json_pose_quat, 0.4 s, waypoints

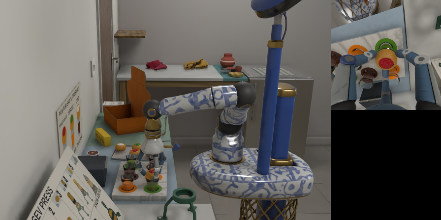R 400 268 87, 0 1 -100, 71 70 0, 49, tips 0 -32 147, 29 16 147, -29 16 146. Base. Camera 418 1578 747, -5 -95 -30, -100 4 1
{"arm": {"position": [0.400, 0.268, 0.087], "rotation": [0.001, -0.385, -0.923, -0.002], "gripper": 0.049, "thumb": [0.000, -0.032, 0.147], "index": [0.029, 0.016, 0.147], "middle": [-0.029, 0.016, 0.146]}, "base": [0.000, 0.000, 0.000]}

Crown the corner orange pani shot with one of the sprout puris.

{"arm": {"position": [0.401, 0.268, 0.087], "gripper": 0.057, "thumb": [0.000, -0.036, 0.147], "index": [0.032, 0.019, 0.147], "middle": [-0.031, 0.017, 0.146]}}
